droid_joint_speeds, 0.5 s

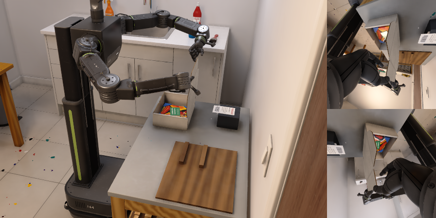R joints 71 51 -67 79 138 -77 152, 561 -149 1121, 33 94 0, -63 22 -75, 20, tips 12 17 104, 13 62 105, 6 37 62, -8 34 56, -18 33 50. L joints 91 51 -97 77 156 -71 140, 564 148 1123, 31 -95 0, 63 21 75, 19, tips 12 -17 104, 13 -61 105, 5 -36 62, -8 -34 56, -18 -33 50. Torso joints 779. Base. Camera 735 -1486 1763, -19 84 -51, 97 23 2

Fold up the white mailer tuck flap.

[0.01, -0.07, -0.02, 0.05, -0.03, 0.08, 0.09, 0.76, 0.000, 0.003, 0.000, 0.000, -0.003, 0.000, 0.000, 0.000, 0.000, 0.000, 0.000, 0.000, 0.000, 0.000, 0.000, -0.02, -0.05, 0.01, 0.05, 0.01, 0.09, 0.06, 0.77, 0.001, -0.004, 0.000, 0.001, 0.003, 0.000, 0.000, 0.000, 0.000, 0.000, 0.000, 0.000, 0.000, 0.000, 0.000, 0.000, 0.000, 0.000, 0.000]
